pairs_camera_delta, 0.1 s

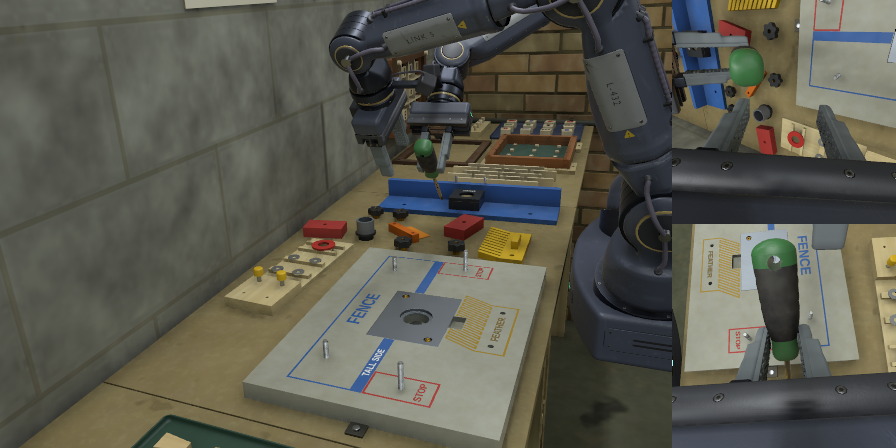R 173 -107 1098, -23 92 -31, -91 -9 40, 26. L 99 -119 1023, 30 63 71, -39 76 -52, 64. Base. Camera 503, -6 -93 -35

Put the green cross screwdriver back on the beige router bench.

R: position x=+0 y=+6 z=+5 rotation rx=-0.1 ry=-0.9 rz=-0.4 grip=-26 | L: position x=-41 y=+43 z=+19 rotation rx=-12.0 ry=+3.3 rz=+9.1
